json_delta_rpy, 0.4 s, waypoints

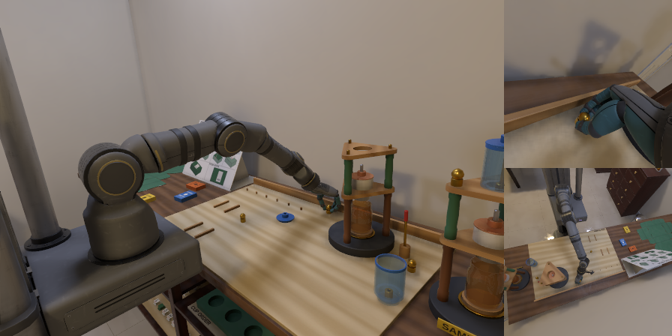R 706 -31 31, 25 15 -96, 52 -85 0, 11, tips 13 26 104, 18 50 105, 3 49 105. Base. Camera -94 -618 492, 60 74 -30, 76 -65 -8

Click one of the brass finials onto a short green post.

{"arm": {"position": {"x": 2.4, "y": -3.6, "z": 64.0}, "rotation": {"roll": 0.0, "pitch": 0.0, "yaw": 0.5}, "grip": 0.00, "thumb": {"thumb_x": 1.0, "thumb_y": 7.0, "thumb_z": -2.0}, "index": {"index_x": -0.6, "index_y": -4.4, "index_z": -1.4}, "middle": {"middle_x": 0.2, "middle_y": -3.0, "middle_z": -1.1}}, "base": {"forward": 0.1, "left": 0.1, "turn_left": 0.0}}
